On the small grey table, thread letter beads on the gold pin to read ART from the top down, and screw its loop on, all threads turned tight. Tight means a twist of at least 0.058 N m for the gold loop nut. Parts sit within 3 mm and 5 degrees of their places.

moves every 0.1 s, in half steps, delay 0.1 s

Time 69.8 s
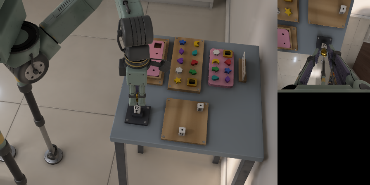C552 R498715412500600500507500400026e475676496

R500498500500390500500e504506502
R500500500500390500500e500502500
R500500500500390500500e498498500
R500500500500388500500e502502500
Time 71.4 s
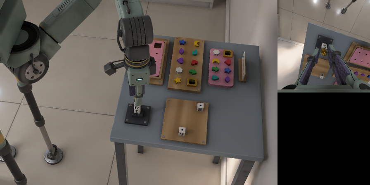C552 R498715412500600500476500597026e474676496

R500500500500476500500
R500500500500492500500
R500500500
R500500500500500500484
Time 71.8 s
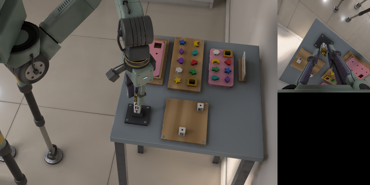C552 R498715412500600500453500588026e474676496

hold
hold
hold
hold
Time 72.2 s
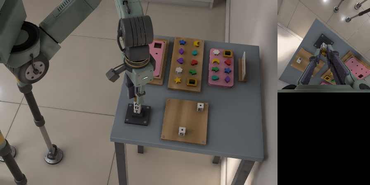C552 R498715412500600500453500588017e474675496

hold
R500500500500500500493
R500500500500500500504
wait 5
R500500500500544500500
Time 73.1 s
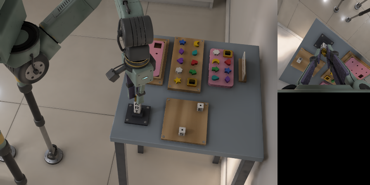C552 R498715412500600500453500588016e474676496

R500500500500586500500
R500500500500602500500e536552492
R500500500500602500500e516524495
R500500500500602500500e506508498
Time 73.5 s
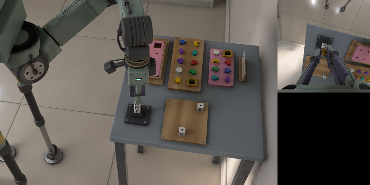C552 R498715412500600500502500600016e480684495

R500500500500604500500e502502498
R500500500502604500500e500498498
R500500500502600500500e498496500
R500500502500602500500e498496500
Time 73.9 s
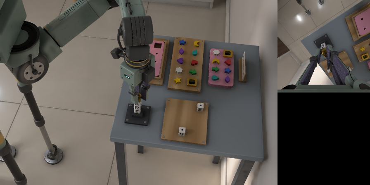C552 R498715412500600500571500571016e480685495

R500500502500602500500e496494502
R500500500500604498500e502504500
R500500500500604498500e500500500
R500498500500604500500e502504500
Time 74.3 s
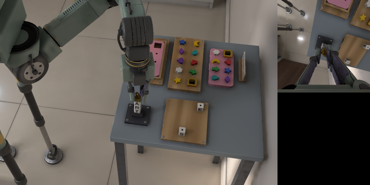C552 R498715412500600500600500503016e480684495

R500498500500602500500e502502500
R500500500500604500500e496494502
R500500500500600500500e500500500
R500500500500582498500e498498502
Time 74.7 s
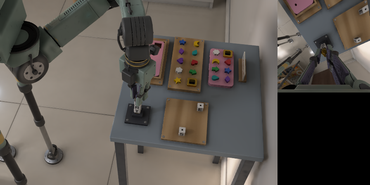C552 R498715412500600500573500432016e480684495

R500500500500566500500e498498502
R500500500500558500500e500502500
R500500500498552500500e494494502
R500500500500532500500
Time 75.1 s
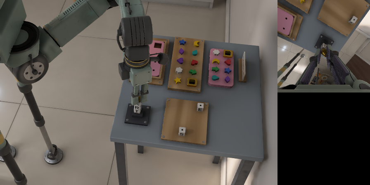C552 R498715412500600500528500404016e480684495

R500500500500512500500
hold
hold
R500500498500520500500e504506500
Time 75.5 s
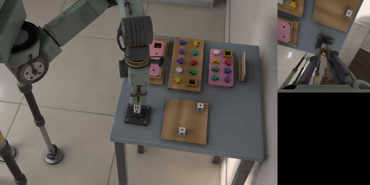C552 R498715412500600500514500401016e480683495

R500500498500536500500
R500500500498526500500
hold
hold
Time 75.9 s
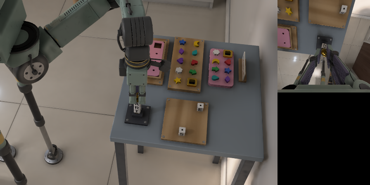C552 R498715412499600500497500400016e481685495

hold
R500500498500520500500e490482502
R500500498500536498500e488480503
R500500500500528498500
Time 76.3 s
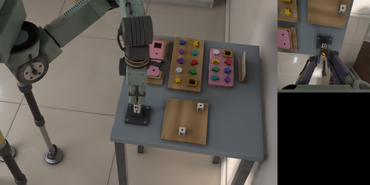C552 R498715412499600500491500400016e480684495

hold
hold
R500500498498500500515
hold
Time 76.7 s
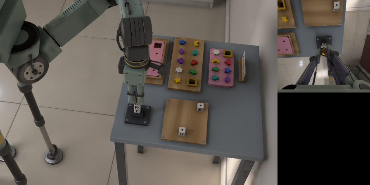C552 R498715412500600501479501402016e480683495

R500500500
hold
hold
hold
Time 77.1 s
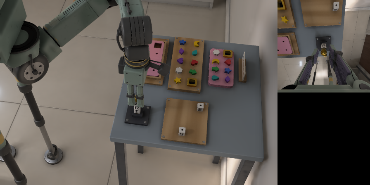C552 R498715412500600500479500402032e480684495

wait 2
R500496500500500500528
R500490500
R500476500500500498500
R500464500498500494500
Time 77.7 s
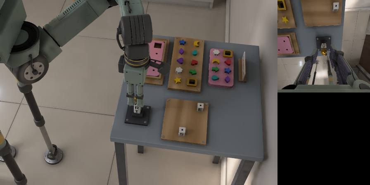C552 R498713412500600500479500402039e480683495

R500452500496500490500e484474503
R498446502493500484500
R494448504493500478500
R490452504491500474500
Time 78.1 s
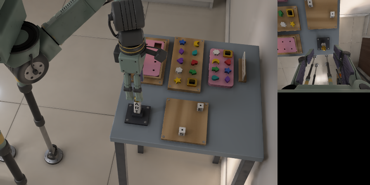C552 R498703412510599496479498402060e477679496

R488456505489500472500
R490458504487500471500e469490529
R492464504489500472500
R492470504491500478500
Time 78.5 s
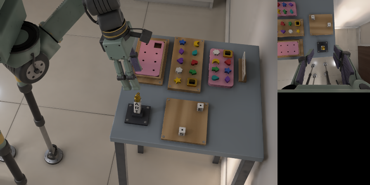C552 R496693413531594487478494403060e471676501

R494482502495500486500
R498490500498500494500
R498496500498500498500
R500500500
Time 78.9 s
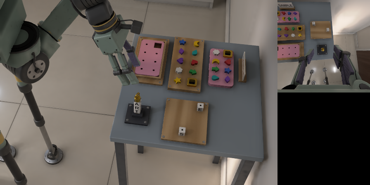C552 R495689413539591484478492403060e469676503

hold
hold
hold
hold
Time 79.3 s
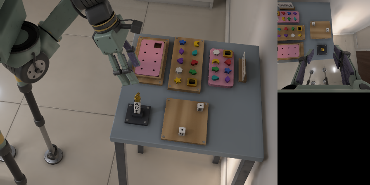C552 R495690414539591484478492403060e469676504

hold
hold
hold
hold
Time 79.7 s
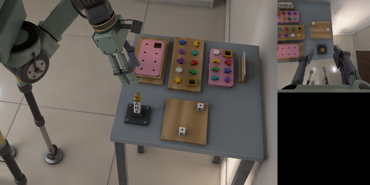C552 R495690414539591484478492403060e469676504

done
